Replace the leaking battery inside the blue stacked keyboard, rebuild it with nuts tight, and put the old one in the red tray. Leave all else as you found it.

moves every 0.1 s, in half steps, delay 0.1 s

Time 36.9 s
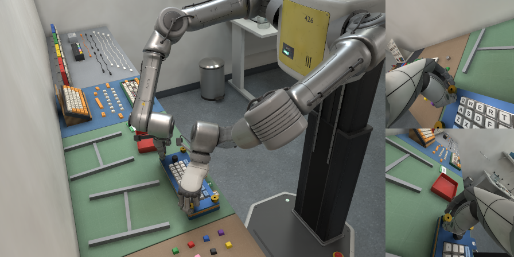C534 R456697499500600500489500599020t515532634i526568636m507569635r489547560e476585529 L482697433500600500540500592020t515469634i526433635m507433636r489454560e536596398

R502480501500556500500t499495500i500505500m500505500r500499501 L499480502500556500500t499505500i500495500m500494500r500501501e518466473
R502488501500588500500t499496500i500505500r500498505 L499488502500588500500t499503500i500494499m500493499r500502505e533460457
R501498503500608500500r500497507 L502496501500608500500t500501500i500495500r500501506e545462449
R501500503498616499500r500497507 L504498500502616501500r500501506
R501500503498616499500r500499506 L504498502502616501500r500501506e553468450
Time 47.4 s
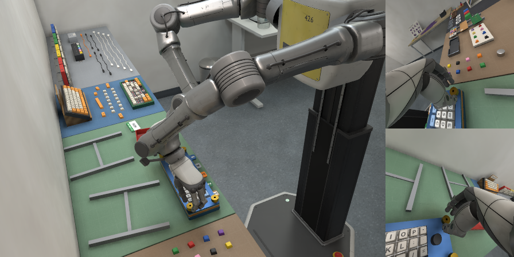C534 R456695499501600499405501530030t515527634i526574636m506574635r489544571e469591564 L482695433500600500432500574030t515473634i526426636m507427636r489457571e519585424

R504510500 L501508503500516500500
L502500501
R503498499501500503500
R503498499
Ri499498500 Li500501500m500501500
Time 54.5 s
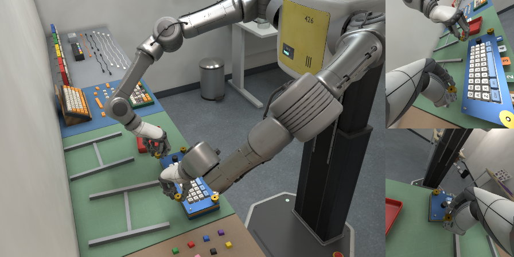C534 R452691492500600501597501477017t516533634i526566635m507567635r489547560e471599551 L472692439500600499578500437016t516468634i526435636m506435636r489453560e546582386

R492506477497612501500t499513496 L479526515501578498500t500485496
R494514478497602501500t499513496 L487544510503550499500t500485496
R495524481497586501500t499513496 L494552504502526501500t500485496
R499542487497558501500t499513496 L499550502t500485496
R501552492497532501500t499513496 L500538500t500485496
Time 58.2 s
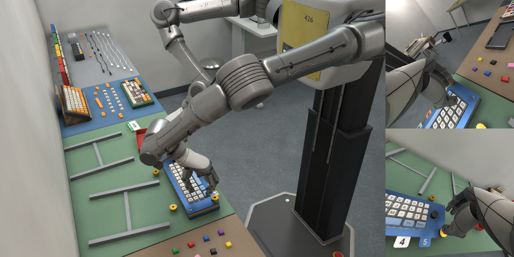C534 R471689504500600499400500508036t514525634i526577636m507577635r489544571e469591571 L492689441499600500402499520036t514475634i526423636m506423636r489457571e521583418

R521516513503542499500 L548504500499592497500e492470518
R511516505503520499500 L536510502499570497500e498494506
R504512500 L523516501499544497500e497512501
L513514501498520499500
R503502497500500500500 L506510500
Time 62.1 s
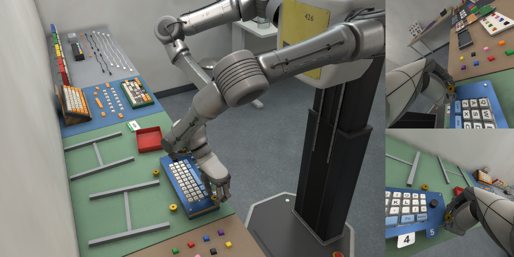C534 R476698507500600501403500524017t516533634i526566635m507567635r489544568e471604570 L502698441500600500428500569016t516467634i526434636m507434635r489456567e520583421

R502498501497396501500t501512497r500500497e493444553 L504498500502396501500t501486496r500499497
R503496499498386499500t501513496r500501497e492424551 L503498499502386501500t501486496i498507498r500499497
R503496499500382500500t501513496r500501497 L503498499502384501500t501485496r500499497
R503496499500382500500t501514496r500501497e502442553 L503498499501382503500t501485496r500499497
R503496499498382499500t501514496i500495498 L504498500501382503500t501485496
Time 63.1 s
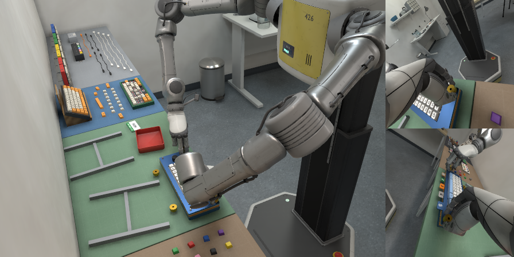C534 R476698507499600501516501401017t516532634i526564635m506566635r489546560e472588594 L502698441501600498464499407016t516467634i526434636m506434635r489454560e545595388

R498498499499384497500t501514496 L503498499503382503500t501485495
R499498497501384498500t500513496i499494498 L504498500501384503500t501485496m500507497
R501498498501384498500t500513496 L504498502501384503500t501486496
R502498496501382498500t500513496 L503498503501384503500t501486496i499508497
R502498496503382499500t500513496 L500496504501384503500t501486496
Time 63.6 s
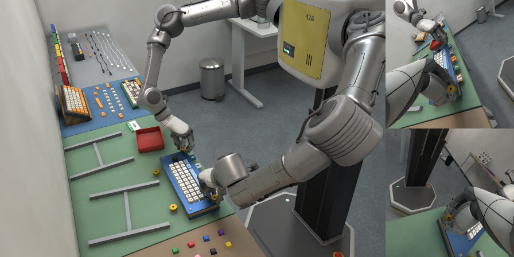C534 R476698508500600499593500463016t516533634i526565635m506567635r489546560e471597582 L502698441501600500563499422016t516467634i526434636m506434635r489454560e560590376

R502498496502382501500t500513496 L500496504498384504500t501486496e471498518
R502498496502384501500t500513496 L501498503497382503500t501485496m500505498
R503498497502384501500t500513496 L504498500497382501500t501484495i499505498
R503498497502382501500t500513496 L504498502497384501500t501484495e466564536
R503498497502382501500t500513496 L504498502497384501500t501484495
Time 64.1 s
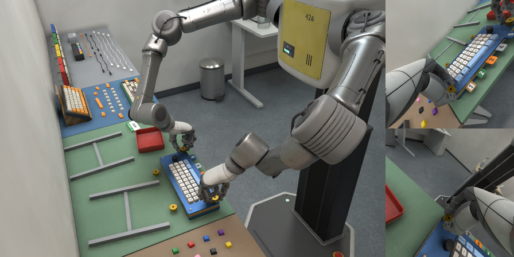C534 R475698508500600499579501562017t516533634i526565635m506566635r489546560e470595555 L502698441500600502599499515016t516467634i526435635m507435635r489454560e555591379

R503498497504382502500t500513497e513464415 L503496503496384500500t501485496e454568555
R505496498502382501500t500513497 L503496503496382500500t501485496
R505498498502390501500t500513496 L503496503496390500500t501485496e460562559
R505498498502428501500t500513496 L503496503496430498500t501484496
Rt500513496 L503498503496472498500t501484496
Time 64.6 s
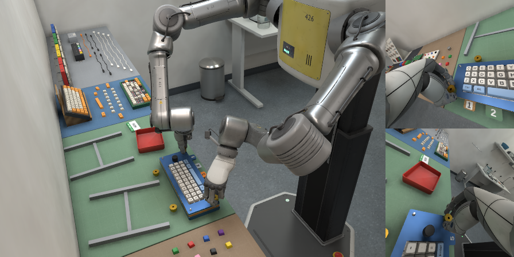C534 R475698507500600500491500600016t516533634i526565635m506566635r489546560e473585537 L502698441500600501542499591016t516467634i526435635m507434635r489454560e547609391

R504498500t500513496i498494498 Lt501485496m500506498
R504498500500500500500t500513496m500494497 Lt501485496
Rt500510497i499495498m500496498 Lt500489497i499505499m500505498
Rt500503499i500498499m500498499 L502498501499502502500t500496499i500502500m500502499
R504498500500502500500t500499500i501500500m500500501 L502498501499504502500t500501500i500500499m499500500
R504496500500506500500m500501500 L502496501500506500500i500499500m500499500
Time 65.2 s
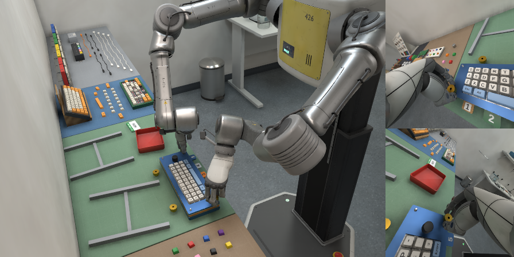C534 R475698507500600501486499599017t516533634i526566635m506567635r489546560e473584535 L502698441500600500537500593017t516467634i527434635m507434635r489454560e545610393

R504492500500510500500t500499500i500501500 L502492501500510500500
R502484501498522499500t500499500m500501500 L502484501500522500500t500501500i500499500m500499500
R502478501499540502500t500497500i499502500m500503500 L502478501500538500500t500503500i500497500m500497500
R501482503499570502500t499496500i499506500m500505500r500499503 L500482500500570500500t499505500i500495500m500494500r500501503e517446464
R501494503500598500500r500498506 L502492501500598500500t499503500i499495500r500502506e530438454
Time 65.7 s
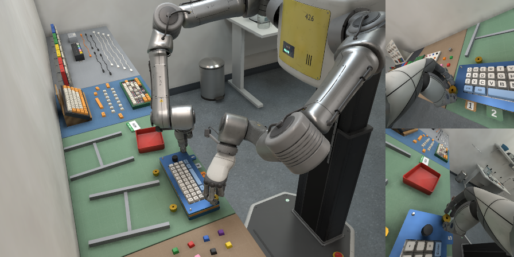C534 R476695507500600500502500600022t515531634i527568635m506569636r489546560e473584537 L502696441500600499552500586022t515470634i527432635m507432636r489454560e546607390

R499500502498612499500r500497507 L502498501500612500500r500503507e541434448
R499500502498616499500r500499506 L502498501502616501500r500501506e547434450
R501500503498616499500r500500505 L502498501503618499500r500500505
R501500503498616499500m501500500r500500503 L504498502503618499500r500500503e540444465
R502500505497616501500e496518600 L504498502503618499500
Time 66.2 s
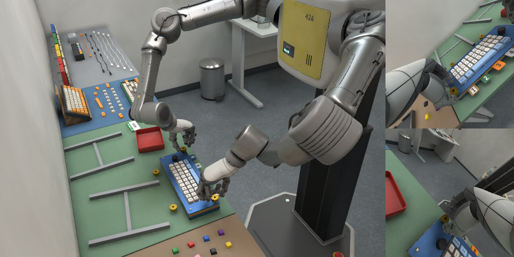C534 R476694507500600501582500557030t515528634i526574635m506573636r489544569e470592553 L502695441500600499600500508030t515473634i526427635m507426636r489456569e555591379

R500498504497616501500r500500501 L504498502503616499500t500499500r500500501
R500498504498618499500 L503498499501616498500
R501500503498618499500 L503498497501616498500
R501500503497616501500 L502498496501616498500
R501498503497616501500 L501498498501616498500
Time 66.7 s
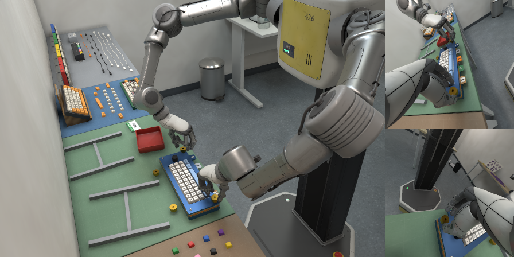C534 R476695507500600502591501459030t515527634i526574635m507573636r489544571e470594579 L502695441499600499558499419029t515472634i526427635m507426636r489456571e560585376

R504498502497618501500 L499498502501616498500
R504498502497616501500 L499498502501616498500
R504498500497616503500 L499498502501616498500
R505496498495616502500e485432463 L499498502499618497500
R503494497496616500500e483454446 L500498500499616497500
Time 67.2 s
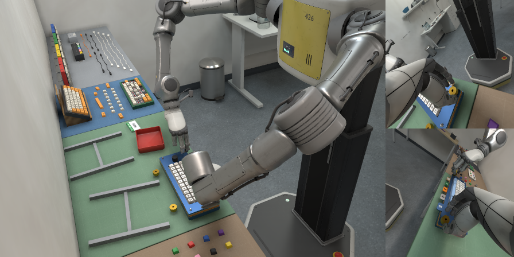C534 R476695507500600502511501401030t515527634i526574635m507573636r489544571e472586594 L502695441499600500461500408029t515472634i526427635m507426636r489456571e546590386

R502498501499618502500e492506471 L501496503499616497500
R502500505501618503500e502562494 L501496503496616498500
R505502509504616502500e507592499 L500496504496616498500
R505502509504616502500e506594470 L502498505496618498500
R505500504503616503500e503582441 L501498503498618499500
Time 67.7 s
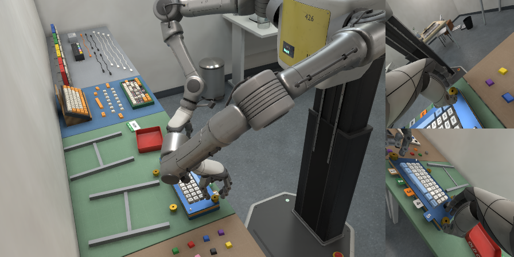C534 R475694506501600499420501440030t515527634i526574635m507573636r489544571e471590589 L502695440499600501401499486029t515472634i526427635m507426636r489456571e528588406

R504498500503616503500e503572425 L502500501498616499500
R508500497503610503500 L501502498498612499500
R507510499503586503500e511562442 L502510501498586499500
R506520500504556502500e510546459 L501518503498556499500
R503516499502528501500 L500516504498528499500e497516512
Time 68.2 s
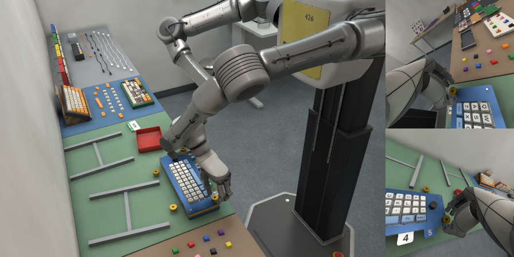C534 R476695507501600499404501529030t515527634i526574635m507573636r489544571e473608575 L502696440500600500432500573029t515472634i526427635m507426636r489456571e520580421

R503506499 Le499514502
hold
hold
R501492498501498503500i500498500m500498500 L502494501501498503500t500498500i500501500m500503500
R503496499502496501500t501503501i500495500m500494500 L504496500t501495500i500504501m500506500
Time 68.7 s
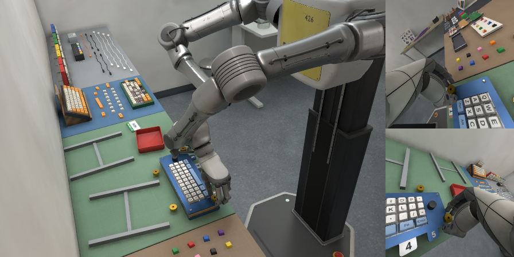C534 R476698507500600500409500541030t515527634i526574635m507573636r489544571e474611573 L502698441501600500441501581029t515472634i526427635m507426636r489456571e519581423

Ri500495500 L504496500500498500500t501495500
R502498501500498500500t501504501i499495500m500494500 L502496501500498500500t501495500i500505500m500506500
R502500501500498500500t501505500i499495500m500499500 L502498501500496500500t500500499i500507500m500506500
R503500499500498500500t501506500i500495500 Li500507499m500503499
R503498499500498500500t500501499i500495500 Lt501496499i500502499
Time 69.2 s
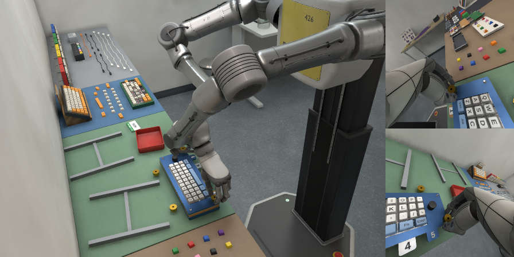C534 R475697507500600500408500539020t515531635i525567636m507568636r489544571e473611573 L502698441500600500439500580019t515468635i526432636m507433636r489456571e519581422

R502498501500496500500t501506498i500498499m499495498 L502498501500498500500t501488498i499502498m500504498r500500498
R502500501500494500500t501511497i499495498m499492497r500500497 L502498501500494500500t502484496i499504498m500506497r500500497
R503498499500488500500t501512497 L502498501500488500500t501487497m500505498r500500497
R503498499499470502500t501512497r500500497e495478511 L503498499500470500500t501489497m499506498r500500497
R503498499499450502500t501511497m500495498r500500497 L503498499500450500500t501489498r500500497
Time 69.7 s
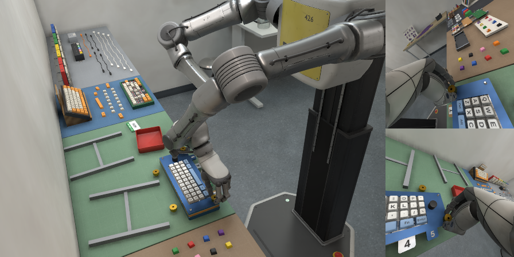C534 R475697507500600501406500534017t516533634i526566636m506566635r489544569e473610573 L502698441500600500436500576017t516467634i526433635m507434636r489456569e520582422

R502498501500422500500t501511497r500500497e491452542 L503498497499420502500t501489497r500500497
R502498501500398500500t501512497i499495498r500500497e491438559 L503498499501396503500
R502496501500384500500t501513497m500494498r500501497 L503498499502386501500t501487496i499506498m500506497r500499497
R503496499500382500500t501515496i499494498m500493498r500501497e498430562 L503498499502384501500t501486496m500507497r500499497
R501496498499382497500t501516495r500501497 L503498497502382501500t501485496i498507498m500508497r500499497
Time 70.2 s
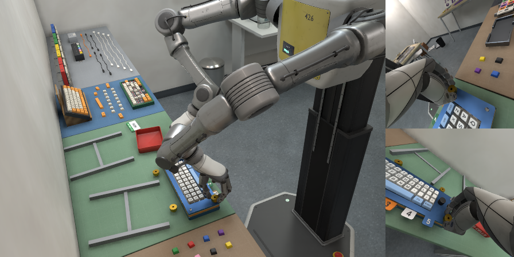C534 R476698507499600501407500463017t516532634i526565635m506566635r489544564e472598584 L502698441500600499401500514017t516467634i526433635m506434636r489456564e525589412

R501496498499382497500t501516495e503444545 L503498497502382501500t501484496r500499498
R501496498498382499500t501516495r500501498 L505498498502382501500t501484496r500499498
R502498501498382499500t501516495 L504498500502384501500t501485496r500499499
R500498500501382498500t501517496r500501499 L504498500503382503500t501484495m500507497r500499499e578504422
R500496500501382498500t501516496 L504498500503382503500t501484495
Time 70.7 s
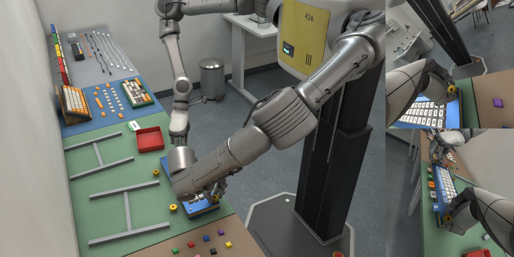C534 R476698507499600500485500401017t515532634i526564635m507565635r489546561e472587594 L502698441500600499437499422016t516467635i525434635m506435636r489454560e541594392

R500496500501382498500t501516495 L505498498501382503500t501484495
R500498500501382498500t501516495 L504498500502382501500t501484495
R499498497501384498500t501516495 L504498500504382502500t501485495
R499498497503384499500t501515496m500493497 L504498502503382503500t501485496
R502498496503384499500t501515496i498493498 L503498503501382503500t501485496
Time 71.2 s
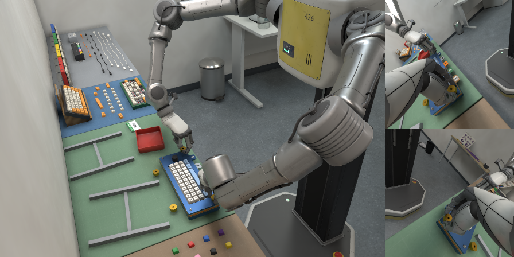C534 R476697507499600500578501437017t516533634i526565635m507566636r489546560e470591584 L502698441501600499536499407016t516466634i526433635m507434636r489453560e559591377

R501498498503382499500t500515496 L502498505501382503500t501485496
R501498498503382499500t501515496 L502496505501382503500t501484495
R502498496503382499500t501515496 L503496503499382502500t501484495e483536515
R502498496502382501500t500515496 L504498502497382501500t501484495
R503498497502382501500t500515496 L506498502498382499500t501483495i499505498e468570535
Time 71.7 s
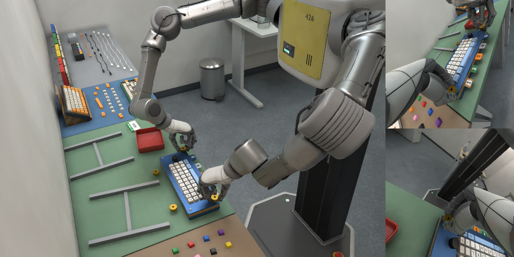C534 R476697507500600499594500535017t516533634i525566635m507566635r489546560e469592557 L502697441500600501599500484017t515468635i525435635m507435635r489453560e557588378

R503498497502382501500t500515496e518470404 L503498503497384501500t501484495e455566546
R503498497502382501500t500515496 L503498503496384500500t501484495
R503498497502382501500t500515496 L503498503496382498500t501484495e457572558
R503498497502390501500t500515496 L503498503498390499500t501484496
R503498497502428501500t500515495 L503496503496428500500t501484496
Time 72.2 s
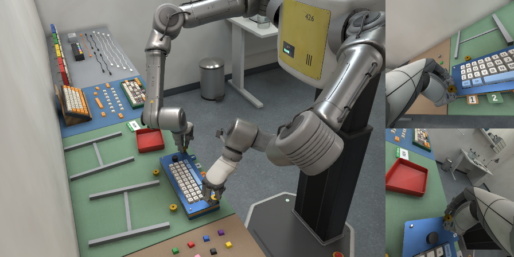C534 R475697507500600500518500598017t516533634i525566635m507566635r489546560e473583536 L502698440500600502564499577016t516467634i525434635m507435635r489453560e549606388

Rt500515495 Lt501484496e485514520
Rt500515495 L501498503t500486496i499505499m500506498
R504498500500500500500t500514496 Lt500485496i499506499
Rt500514496 L502498501500500500500t500489497i499505499m500505498
Rt499514496 Lt500489497
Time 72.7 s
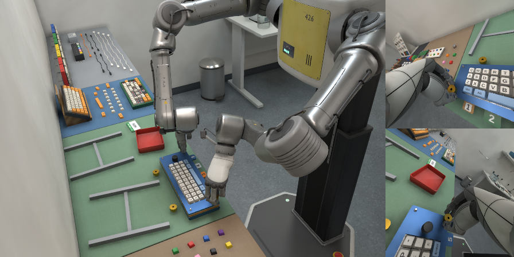C534 R475697507500600501486499599017t516533634i525566636m507567636r489546560e475580531 L502697441500600500537500593017t516467634i526433636m507434636r489453560e546611392

Rt500507499i499496499m500496499 Lt500494499i500502500m500503499
R503498499500502500500t500499500i500499500m500499500 L502498501500502500500t500499500i500500499m500501500
R503496499500504500500i500501500m500501500 L502498501500504500500t500501500i500499500m500499500
R504494500500506500500 L502496501500508500500
R502490501497516501500t500499500i500501500m500501500 L502488501500516500500i500499500m500499500
R502480501497528501500 L502480501500528500500t500501500i500499500m500499500
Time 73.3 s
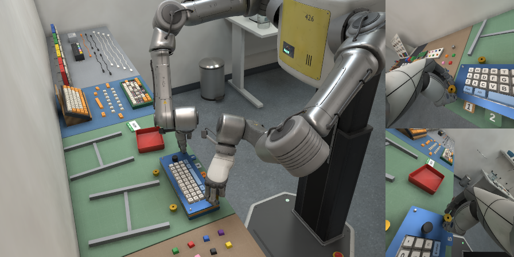C534 R476697507500600501489499599021t515532634i526568636m507569636r489546560e475580531 L502697441500600500541500591020t515469635i526432636m507433636r489453560e546611392

R502480501500554500500t499495500i499505499m500505499r500500501 L501480503500554500500t499504500i500495500m500495500r500500501e511456474
R502488501500586500500t499496500i500506499m500506499r500498505 L501488503500584500500t499505499i500495500m500493499r500502505e523442460
R501498503500608500500i500504500m500504500r500499506 L501494503500608500500t500502500r500503507e535434452
R500500504498614499500m500501500r500499506 L502498501500616500500r500503507e545434447
R500500504498616499500r500499506 L502498501502616501500t500499500r500501506e548434451
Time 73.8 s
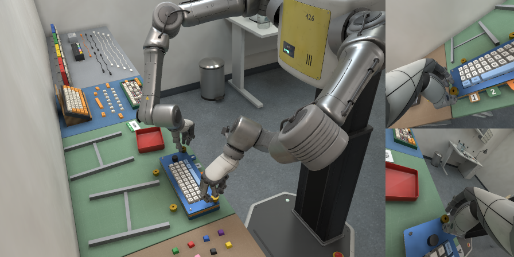C534 R476694507499600501553499585030t515528634i525574635m507574636r489545566e472583540 L502694441500600499588500547030t515473634i526427636m507426635r489456566e551599384

R500500504497616501500 L504498502502616501500
R501498503497616501500r500499503 L504496502502618501500e536448471
R503500503498616499500 L502498501503618499500r500500501
R503500503498616499500e499512608 L503498499501616498500
R500500504497616501500 L503498499501616498500
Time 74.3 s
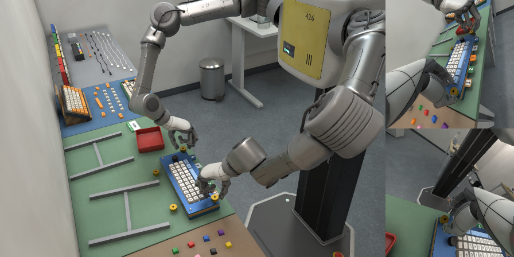C534 R476694507500600501600500499030t515527634i525573636m507574635r489543571e469589562 L502694441499600499586500449030t515472634i526427636m507426635r489457571e560585376

R500498504497618501500 L503498497501616498500
R503498503496618500500 L503498499501618498500
R504498502496616500500 L502498501501616498500
R501498503497616501500 L499498502501616498500
R502498501497616501500 L499498502501616498500
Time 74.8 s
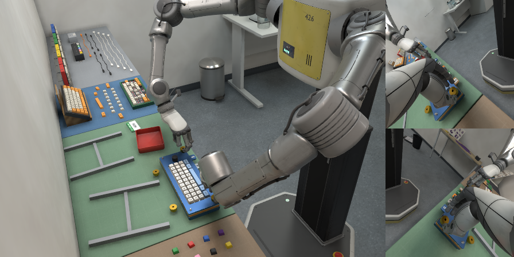C534 R476694507500600501551501414030t515527634i525573636m507574635r489543571e471588589 L503694441499600499501499400030t515472634i526427636m507426635r489457571e555587379

R504498500497616503500 L500498500499616497500
R505498498497616503500e496478490 L500496500499616497500
R504498500497616501500 L500498500497616497500
R505498504499618502500e499540482 L501498503496618498500
R505500504501618503500 L500498504496618498500
